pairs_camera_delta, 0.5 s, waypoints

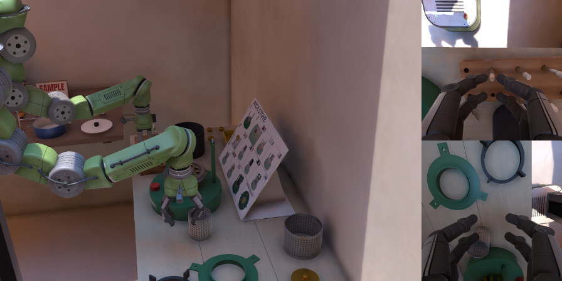R -81 224 1413, 2 88 48, -100 4 -2, 46, tips 18 -31 147, 18 31 147, -18 31 146, -18 -31 146. L -258 21 1934, 2 88 48, -15 -47 87, 13, tips 18 15 146, 18 -15 146, -18 -15 146, -18 16 146. Base. Camera 1034, -2 -88 -48

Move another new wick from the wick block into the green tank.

R: position x=+0 y=+0 z=-1 rotation rx=+0.1 ry=+0.8 rz=+0.3 grip=-1 thumb thumb_x=+0 thumb_y=+0 thumb_z=+0 index index_x=+0 index_y=+0 index_z=+1 middle middle_x=+0 middle_y=+0 middle_z=+0 ring ring_x=+0 ring_y=+0 ring_z=+0 | L: position x=+0 y=+3 z=+2 rotation rx=+0.4 ry=+0.1 rz=-0.2 grip=-13 thumb thumb_x=+0 thumb_y=-5 thumb_z=+0 index index_x=+0 index_y=+8 index_z=-2 middle middle_x=+0 middle_y=+6 middle_z=-1 ring ring_x=+0 ring_y=-6 ring_z=-1 | base forward=+0 left=+0 turn_left=+0.0
